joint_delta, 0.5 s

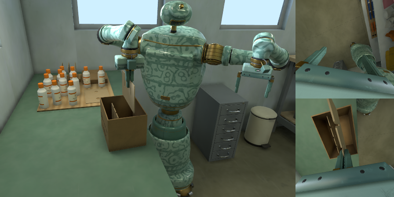R joints 120 9 -92 62 -117 123 -28, 574 -47 266, 1 0 -100, -64 77 0, 2. L joints 128 89 -92 118 162 -146 90, 359 440 238, 0 0 -100, 0 -100 0, 110. Torso joints 261. Base. Camera 1366 323 617, -85 -31 -43, -36 93 4

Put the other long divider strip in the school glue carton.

R475514505530496477528498
